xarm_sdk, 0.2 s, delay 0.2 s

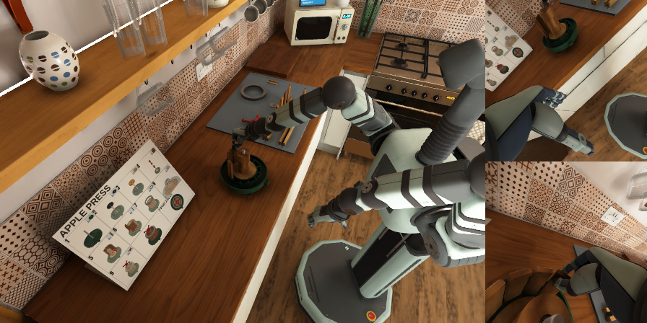R 580 -336 138, 30 9 -95, 43 -90 5, 1, tips 14 28 105, 14 46 106, 5 38 53, -9 37 47. L 304 55 161, -40 5 -92, -80 47 37, 81, tips 13 10 103, 18 -89 104, 3 -89 105, -11 -90 102. Base. Camera 609 457 941, -5 -66 -75, -100 9 -1
right.set_servo_cartesian([580.1, -335.9, 138.4, 176.7, -18.0, 26.4])
right.set_gripper_position(10)
right.move_thumb(13.7, 28.2, 104.9)
right.move_index(14.1, 45.8, 106.2)
right.move_middle(5.2, 37.8, 53.1)
right.move_ring(-9.0, 36.6, 46.9)
left.set_servo_cartesian([303.8, 54.7, 160.6, 157.9, -8.2, -117.0])
left.set_gripper_position(850)
left.move_thumb(12.6, 10.3, 103.3)
left.move_index(17.7, -89.0, 104.3)
left.move_middle(3.4, -89.5, 105.3)
left.move_ring(-10.6, -90.1, 102.1)
base.move(0.0, 0.0, 0.0)

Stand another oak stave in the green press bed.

right.set_servo_cartesian([579.7, -335.3, 132.8, 176.7, -18.0, 26.4])
right.set_gripper_position(0)
right.move_thumb(14.7, 36.2, 102.9)
right.move_index(15.1, 36.8, 103.2)
right.move_ring(-9.0, 36.7, 46.9)
left.set_servo_cartesian([303.8, 54.6, 160.6, 157.9, -8.2, -117.0])
base.move(-0.1, -0.1, 0.0)
